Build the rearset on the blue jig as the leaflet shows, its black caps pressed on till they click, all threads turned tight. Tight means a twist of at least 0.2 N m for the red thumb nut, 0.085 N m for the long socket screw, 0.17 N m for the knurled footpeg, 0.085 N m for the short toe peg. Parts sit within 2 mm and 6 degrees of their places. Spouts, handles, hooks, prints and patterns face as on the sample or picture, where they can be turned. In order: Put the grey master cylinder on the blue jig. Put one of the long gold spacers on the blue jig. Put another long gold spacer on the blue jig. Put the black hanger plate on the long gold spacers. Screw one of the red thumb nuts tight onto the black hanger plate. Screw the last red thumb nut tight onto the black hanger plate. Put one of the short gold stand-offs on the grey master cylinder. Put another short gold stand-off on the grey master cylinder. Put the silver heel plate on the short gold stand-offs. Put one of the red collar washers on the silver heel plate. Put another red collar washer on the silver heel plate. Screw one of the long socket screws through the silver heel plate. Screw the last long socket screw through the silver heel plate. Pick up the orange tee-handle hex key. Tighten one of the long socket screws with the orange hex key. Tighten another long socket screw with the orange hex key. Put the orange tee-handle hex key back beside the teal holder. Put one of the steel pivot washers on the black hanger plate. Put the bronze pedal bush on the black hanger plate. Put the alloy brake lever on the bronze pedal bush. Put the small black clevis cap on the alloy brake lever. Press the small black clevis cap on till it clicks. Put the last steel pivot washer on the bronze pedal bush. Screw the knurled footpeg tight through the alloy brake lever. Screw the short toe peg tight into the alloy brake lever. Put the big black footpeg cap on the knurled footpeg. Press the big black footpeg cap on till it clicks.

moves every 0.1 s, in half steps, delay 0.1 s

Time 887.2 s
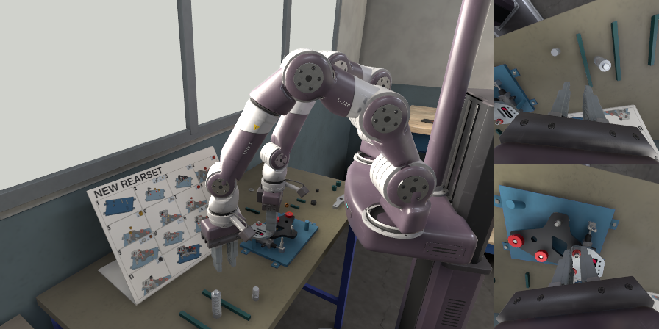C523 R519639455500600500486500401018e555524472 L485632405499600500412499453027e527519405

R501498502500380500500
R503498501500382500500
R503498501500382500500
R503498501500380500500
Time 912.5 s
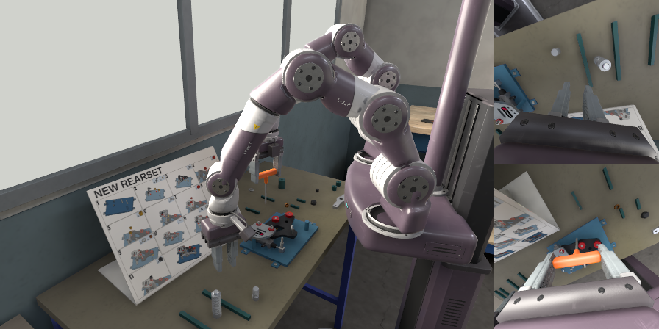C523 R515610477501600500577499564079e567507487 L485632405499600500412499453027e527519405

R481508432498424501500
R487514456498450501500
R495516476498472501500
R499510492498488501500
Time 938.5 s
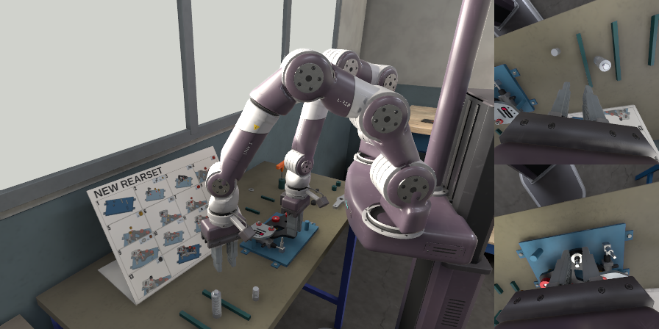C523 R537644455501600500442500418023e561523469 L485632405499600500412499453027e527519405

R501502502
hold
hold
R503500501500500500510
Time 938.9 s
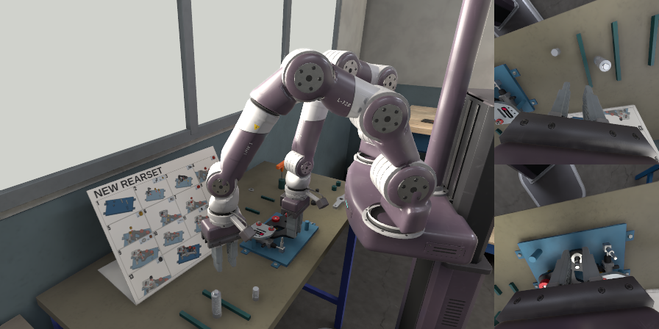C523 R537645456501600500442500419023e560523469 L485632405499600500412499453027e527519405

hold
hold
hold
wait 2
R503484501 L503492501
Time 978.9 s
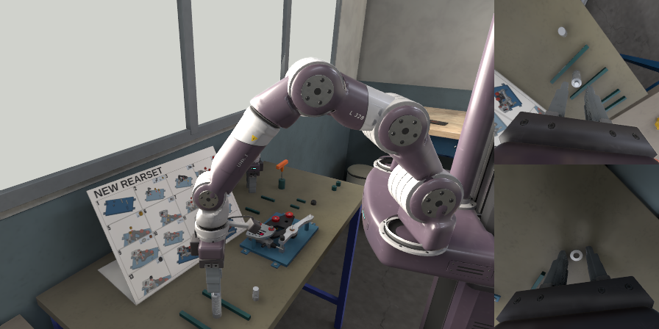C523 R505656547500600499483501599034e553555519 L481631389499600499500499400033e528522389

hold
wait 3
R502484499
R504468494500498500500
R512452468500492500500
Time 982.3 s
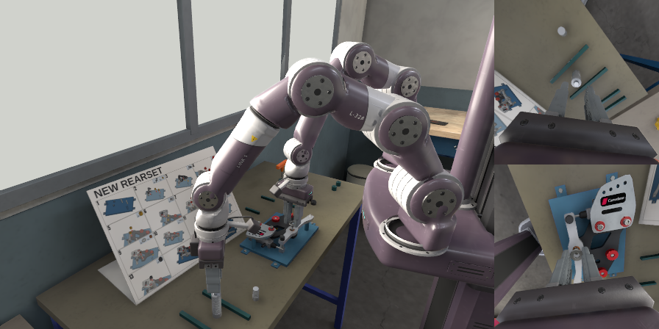C523 R535637456500600500419500558023e568518465 L480631389499600499500499400033e527522389

R501510502
R501510502
R503510501
R503508501
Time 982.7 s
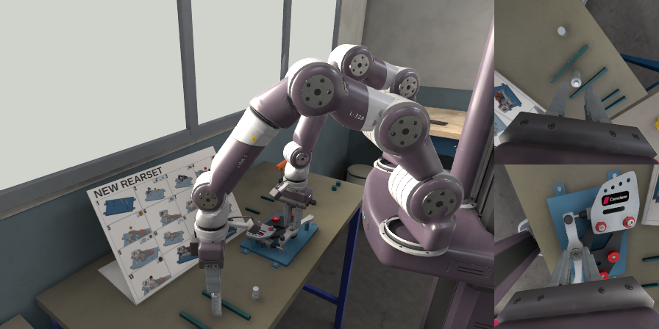C523 R535639457500600500419500558023e567520465 L480631389499600499500499400033e527522389

R503508501
R503508501
R503508501
R503506501
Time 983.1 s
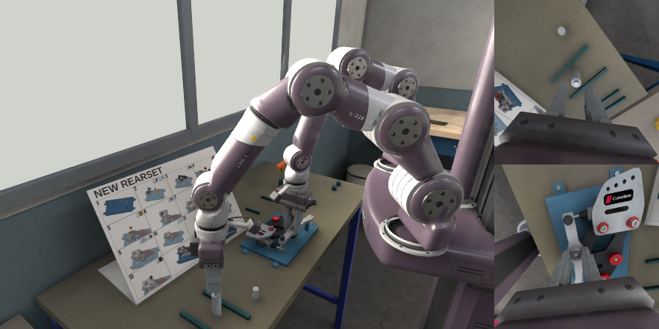C523 R535641457500600500419500559023e566521465 L480631389499600499500499400033e527522389

hold
R501500502500500500500
hold
hold
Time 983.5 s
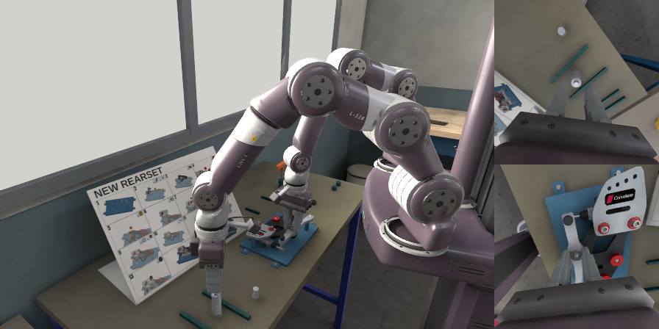C523 R535642457500600500419500558023e565522465 L480631389499600499500499400033e527522389

R503500501500500500510
hold
hold
hold
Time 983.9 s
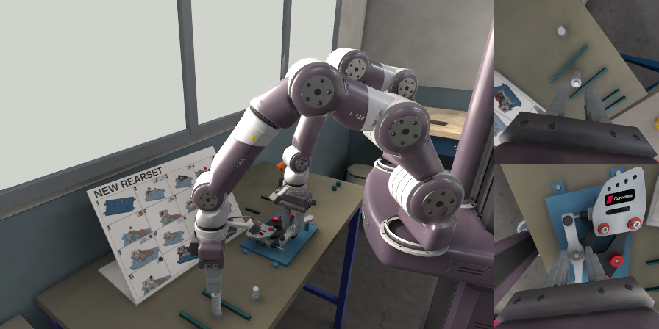C523 R535642457500600500419500558033e565522465 L480631389499600499500499400033e527522389

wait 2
R503484501 L505512502
R505470506 L505528502503500501500
R515462537500496500500 L505536502
R526462572500492500500 L503540501
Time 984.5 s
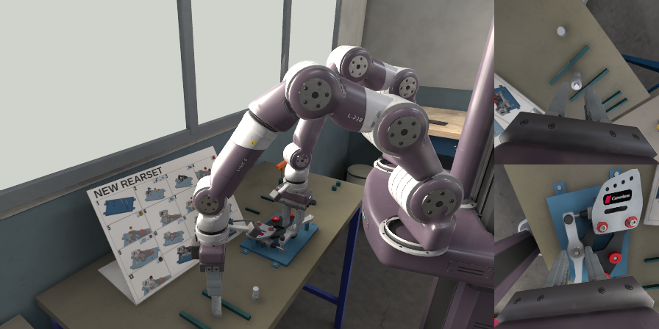C523 R535639457500600500419500558033e567519465 L481634389499600500500500400033e526524389

R536472598500490500500 L503540503
R541484613500488500500 L503540503
R543490617502488499500 L503530501
R544492619502488499500 L502518499500500500467
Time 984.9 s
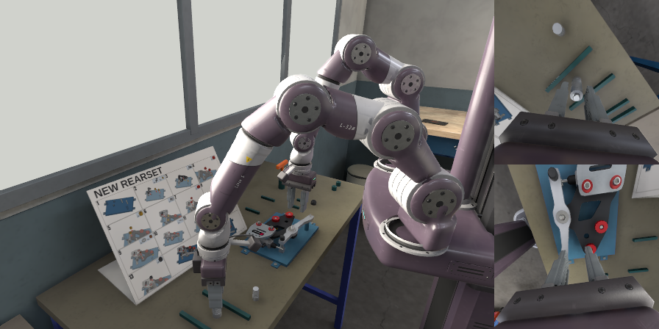C523 R542633476500600499415501553033e573513477 L481643389499600500500500400033e522530389

R543494617502488499500 L502506499
R546494618502488499500
R543494617503488501500
R543494617504488500500
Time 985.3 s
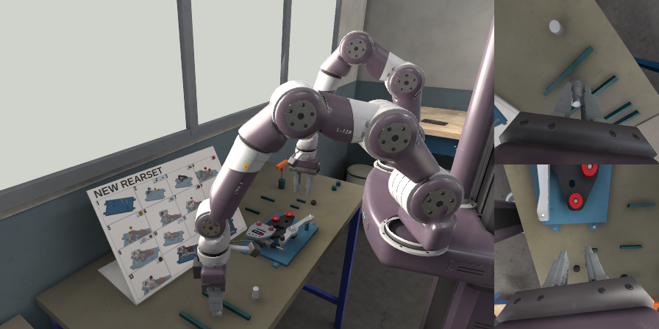C523 R550632501500600498411501545033e579511492 L481646389499600500500500400021e521532389

R543494617504488498500
R540496611504488498500
R537502595504490498500
R532504578502492499500
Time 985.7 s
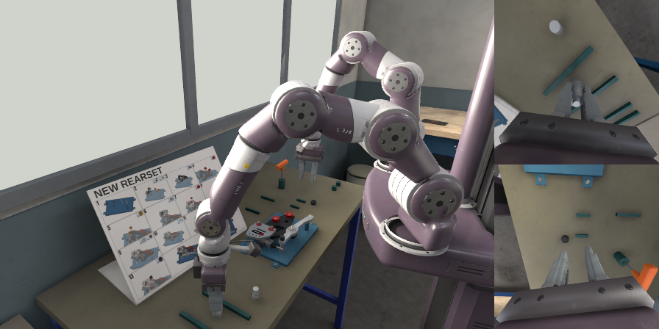C523 R559631525500600499407500537033e585512505 L481646389499600500500500400021e521532389

R521508554502494499500
R513510534
R507506515
hold
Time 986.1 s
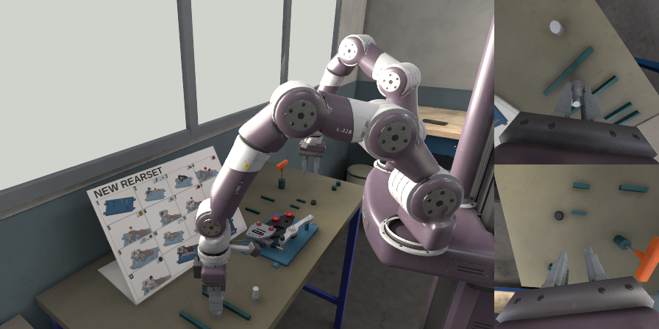C523 R563633538500600499406500533033e587514513 L481646389499600500500500400021e521532389

hold
hold
hold
L500482500
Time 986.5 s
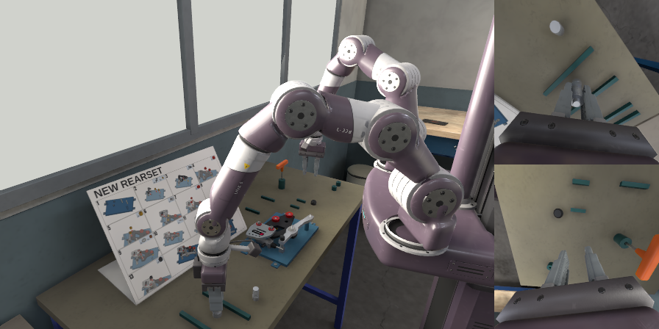C523 R564633538500600499406500533033e587514513 L481646389499600500500500400021e521532389

L504462505498498501500
L522442523500482500500
L540434548500460500500
L560442572500440500500
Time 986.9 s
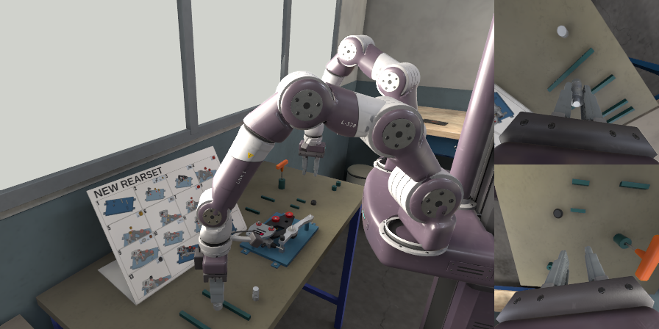C523 R563633538500600500406500533033e587514513 L483639391499600500505500400021e525526391

L574460589502426499500
L581472599501418497500
L582476601501416497500
L581478599502416499500
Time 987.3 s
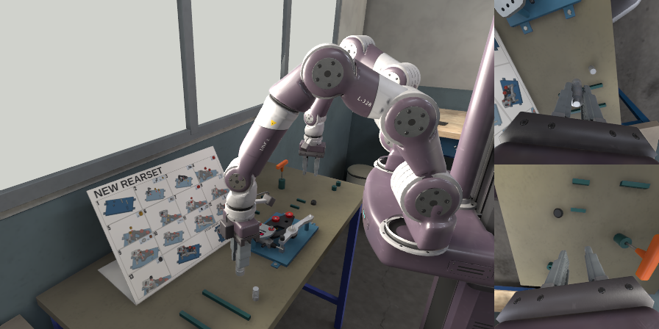C523 R564633538500600499406500533033e587515513 L497629409498600499554500416021e537515401

L581478599504416498500
L583478598504416498500
L582480597502416499500
L580484597502418499500
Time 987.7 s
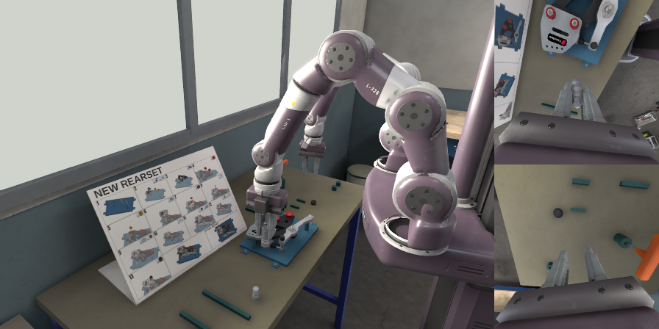C523 R564633538500600499406500533033e587515513 L513625431498600500593501463021e548510411

L576490593504422498500
L569500583504430498500
L558510568503442497500
L535518543501462497500
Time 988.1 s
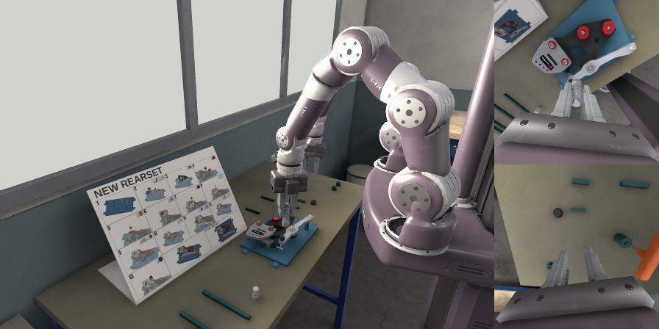C523 R564633538500600499406500533033e586515513 L529623451498600500598502519021e557509421

L518520520502480499500
L507512506
L504504498
hold
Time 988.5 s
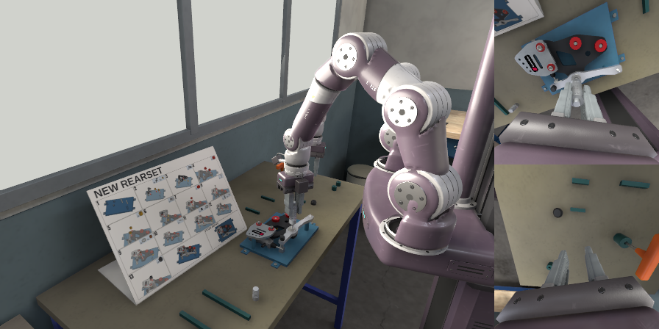C523 R564633539500600499406500533033e586515513 L534627458499600501593500537021e558512426

hold
hold
hold
hold
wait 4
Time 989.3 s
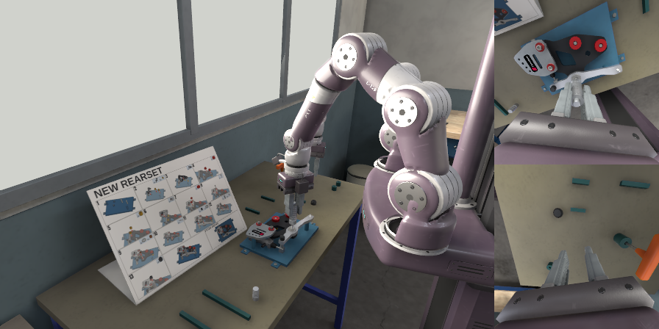C523 R564633538500600499406500533033e587515513 L534627458499600501593500537021e558512426

hold
L500500496
L498502496
L499506498
L501508497
L501508497
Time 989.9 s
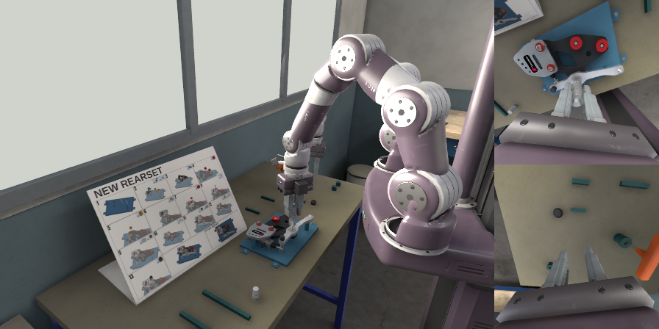C523 R564633538500600499406500533033e587515513 L534628457500600501593500537021e558513426

L501506497
L502504499
L501504497
L501506497
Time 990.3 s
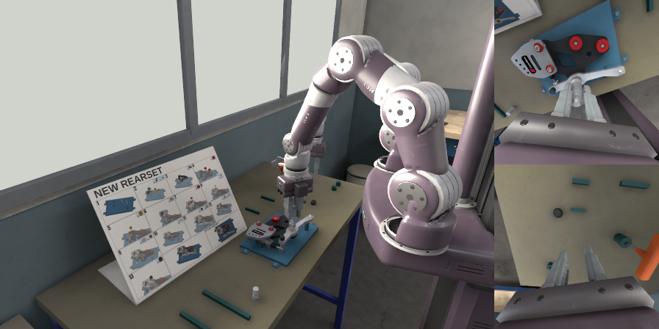C523 R564633538500600499406500533033e587515513 L534629458499600501593500537021e557514427

L501506497
hold
L501500497500500500500
hold
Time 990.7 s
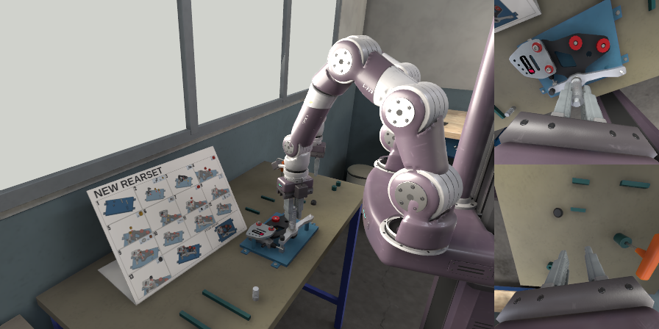C523 R564633539500600499406500533033e586515513 L534630457500600501593500537021e557514428

hold
hold
L501500497500550500500
L501500497500598500500
L501500497500616500500
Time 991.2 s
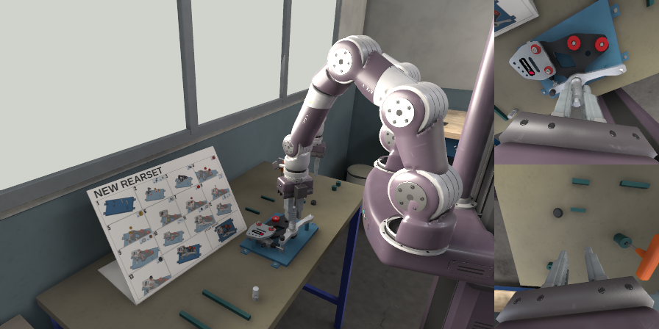C523 R564633538500600499406500533033e586515513 L534631458500600501597500523021e557514428

L501500497500618500500
L501500497501620502500
L500500496501618502500
L500500496500618500500
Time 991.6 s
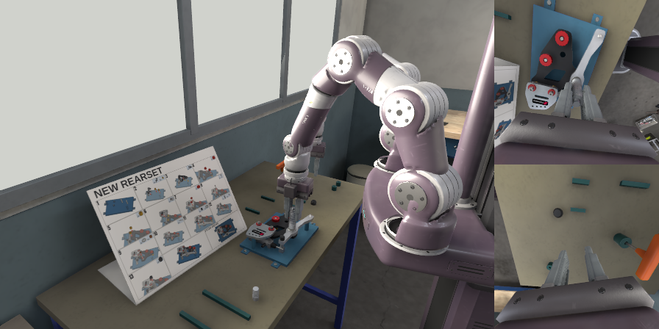C523 R564633538500600499406500533033e586515513 L534631457500600501580501440021e557514428

L500500496500620500500
L500500496501620502500
L500500496501618502500
L500500496500618500500
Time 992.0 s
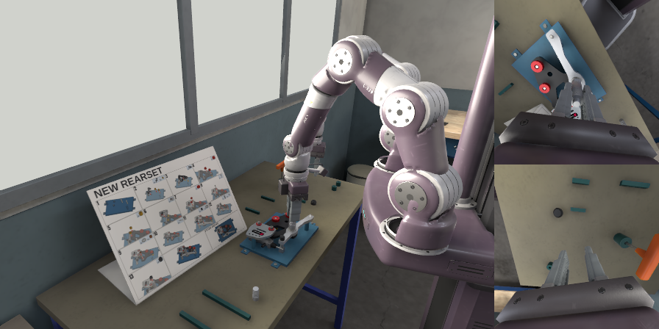C523 R564633539500600499406500533033e586515513 L534631457500600501504501400021e557514428

L500500496500618500500
L500500496501620502500
L498500496500620500500
L498500496500618500500
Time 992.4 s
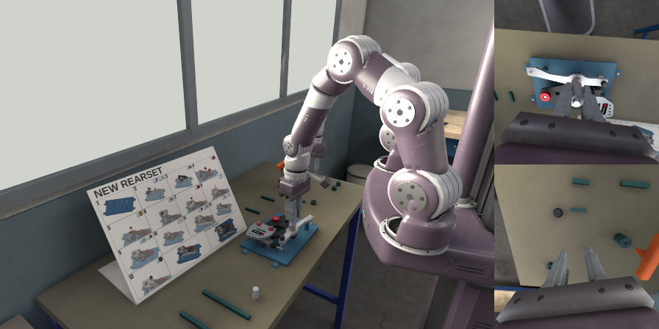C523 R564633539500600499406500533033e586515513 L534631457499600500425500434021e557515428

L498500496500618500500
L499500498500620500500
L499500498500620500500
L499500498502618499500
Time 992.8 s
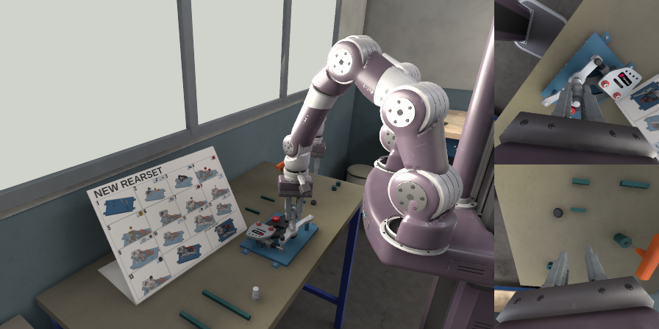C523 R564633538500600499406500533033e586515513 L534631457499600500401499517021e557515428

L499500498500618500500
L499500498500618500500
L499500498502618499500
L499500498500618500500
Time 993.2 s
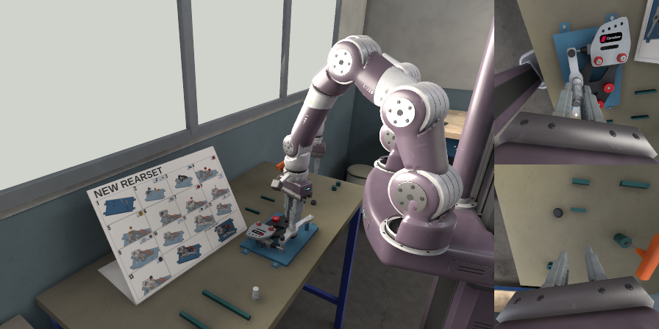C523 R564633538500600499406500533033e586515513 L534631457499600500451499587021e557515428

L501500497500618500500
L501500497500620500500
L501500497500610500500
L501500497500568500500
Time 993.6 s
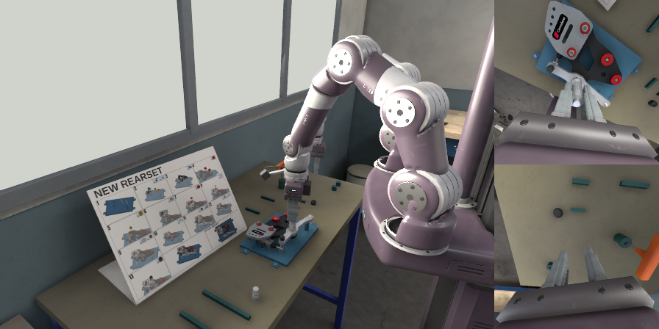C523 R564633538500600499406500533033e586515513 L534631457499600500537500593021e557515428

L501500497500524500500
hold
hold
L501500497500500500510
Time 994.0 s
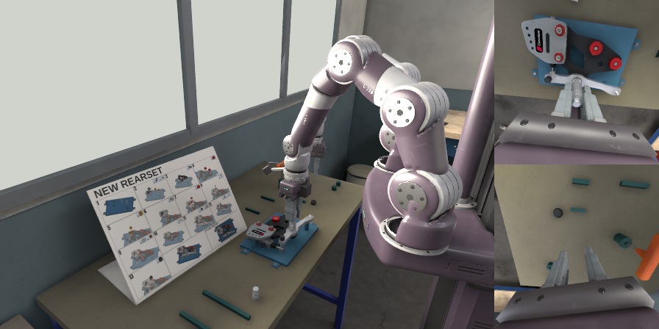C523 R564633538500600499406500533033e586515513 L534631457499600501563500578021e557515428

L501500497500500500509
hold
hold
L501498497500492500500
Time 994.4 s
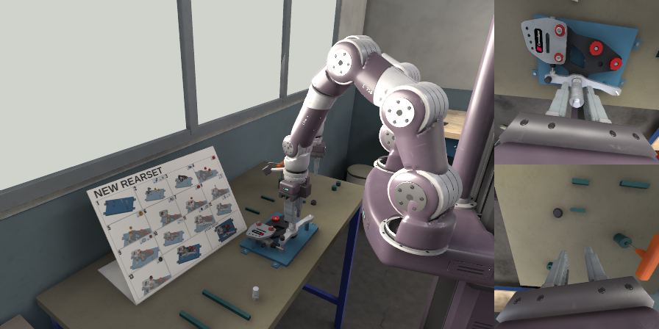C523 R564633539500600499406500533033e586515513 L534631457499600500563500578031e557515428

L501498497500452500500
L501498497500408500500
L501498497500388500500
L501500497500384500500
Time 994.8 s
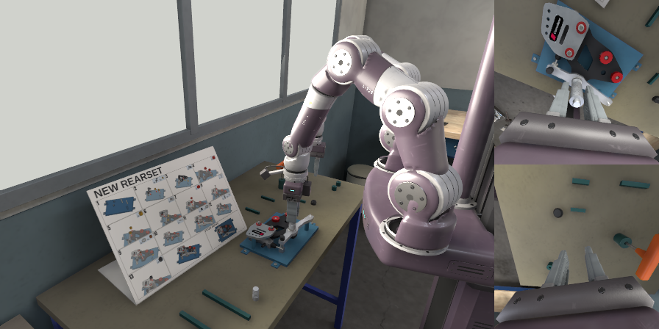C523 R564633538500600499406500533033e587515513 L534631457500600500522500598030e557515428

L501500497500384500500
L501498497500382500500
L501498497500384500500
L501498497500384500500
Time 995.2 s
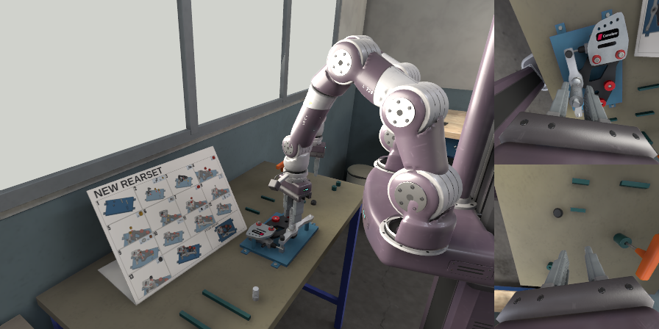C523 R564633538500600499406500533033e587515513 L534631457500600501439499579030e557515428

L502498499500382500500
L502498499500384500500
L501498497500384500500
L501500497500384500500
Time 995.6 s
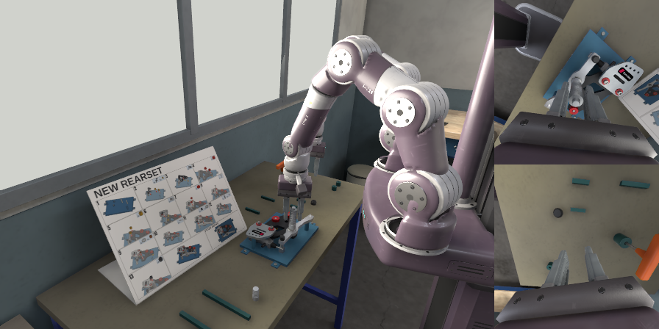C523 R564633538500600499406500533033e587515513 L534631457499600501400499504030e557515428

L501500497500384500500
L501498497500384500500
L503498497500382500500
L503498497500382500500
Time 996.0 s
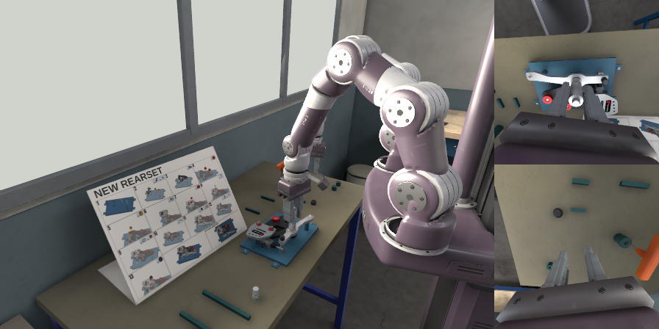C523 R564633538500600499406500533033e587515513 L534631457499600501433500426030e557515428

L501498497500384500500
L501498497500382500500
L501498497500382500500
L502498499500384500500
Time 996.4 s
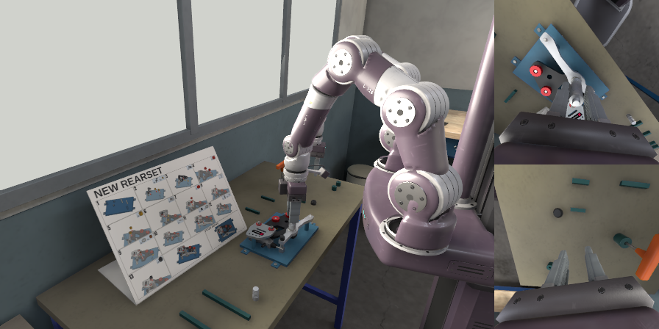C523 R564633538500600499406500533033e587515513 L534631457499600500514500401030e557515428

L502500499500386500500
L501500497501384502500
L501498497501382502500
L501498497502390499470
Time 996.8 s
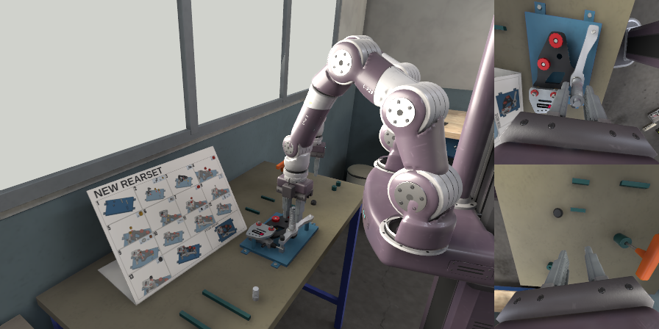C523 R564633538500600499406500533033e587515513 L534631457499600500584501446030e557515428

L501498497502432499500
L501498497500476500500
hold
L501498497501508502500
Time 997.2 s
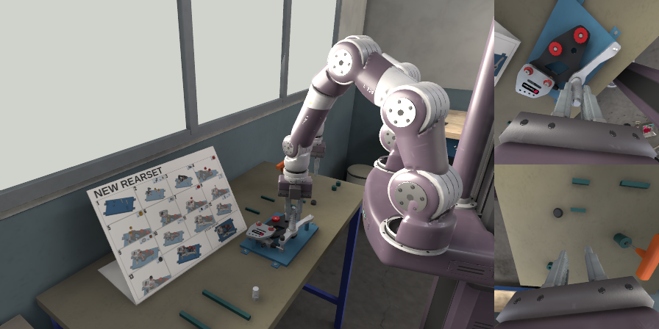C523 R564633538500600499406500533033e586515513 L534631457500600501599500486021e557515428

L501498497501550502500
L501498497500594500500
L501498497500614500500
L501498497500616500500
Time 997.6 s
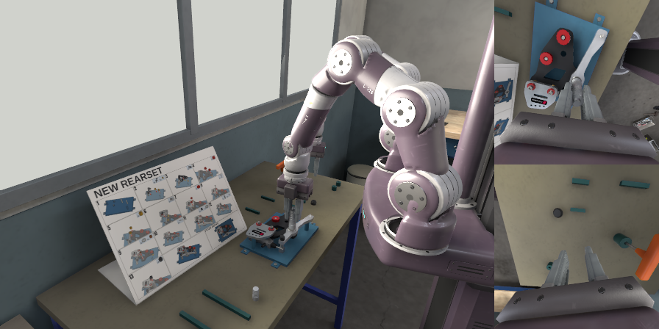C523 R564633539500600499406500533033e586515513 L534631457500600501582501443021e557515428

L501498497500616500500
L501498497500616500500
L501498497500616500500
L501498497501616502500
